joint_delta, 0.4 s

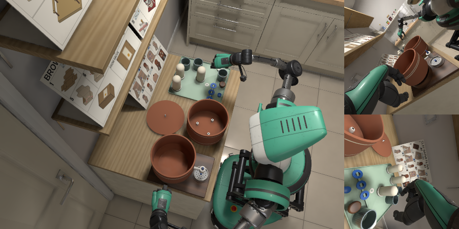R joints 142 107 -95 132 76 -83 -9, 418 -435 189, 18 -46 -87, 93 37 0, 28, tips 15 17 124, 15 77 126, 6 44 74, -10 40 66, -21 39 59. L joints 80 62 -23 82 119 -104 -60, 499 332 246, 18 -25 -95, -3 97 -26, 24, tips 15 -27 124, 24 -66 126, 7 -66 125, -10 -41 66, -22 -39 60. Torso joints 162. Base. Camera 396 550 1556, 12 -42 -90, -96 -27 0

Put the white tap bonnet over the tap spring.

R477591458439429563426501t500499500i500500500m500500500r500500500l500500500 L496501500501500502498501t500500500i500500500m500499500r500500499l500500500 T502 B500500500
